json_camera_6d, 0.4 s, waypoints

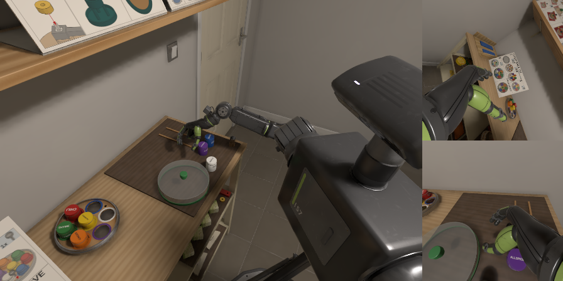R -106 20 1062, -34 94 6, -84 -33 44, 55, tips 15 12 125, 24 81 125, 6 82 125, -10 40 66, -21 39 59. L 5 417 274, -63 -45 63, 73 -61 30, 96, tips 15 12 123, 21 -106 124, 4 -106 125, -13 -107 122, -28 -104 102. Base. Camera 795, 4 -76 -64
{"right": {"position": [-0.106, 0.020, 1.062], "rotation": [-0.431, -0.093, -0.898, -0.837, -0.330, 0.436], "gripper": 0.055, "thumb": [0.015, 0.012, 0.125], "index": [0.024, 0.081, 0.125], "middle": [0.006, 0.082, 0.125], "ring": [-0.010, 0.040, 0.066], "little": [-0.021, 0.039, 0.059]}, "left": {"position": [0.005, 0.417, 0.274], "rotation": [-0.249, -0.656, -0.712, 0.734, -0.607, 0.303], "gripper": 0.096, "thumb": [0.015, 0.012, 0.123], "index": [0.021, -0.106, 0.124], "middle": [0.004, -0.106, 0.125], "ring": [-0.013, -0.107, 0.122], "little": [-0.028, -0.104, 0.102]}, "base": [0.000, 0.000, 0.000]}

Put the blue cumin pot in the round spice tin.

{"right": {"position": [0.004, -0.058, 1.155], "rotation": [-0.292, -0.125, -0.948, -0.888, -0.333, 0.317], "gripper": 0.056, "thumb": [0.014, 0.011, 0.125], "index": [0.024, 0.081, 0.125], "middle": [0.006, 0.082, 0.125], "ring": [-0.010, 0.040, 0.066], "little": [-0.021, 0.039, 0.059]}, "left": {"position": [0.005, 0.417, 0.274], "rotation": [-0.249, -0.656, -0.713, 0.734, -0.608, 0.303], "gripper": 0.096, "thumb": [0.015, 0.012, 0.123], "index": [0.021, -0.106, 0.124], "middle": [0.004, -0.106, 0.125], "ring": [-0.013, -0.107, 0.122], "little": [-0.028, -0.104, 0.102]}, "base": [0.000, 0.000, 0.000]}
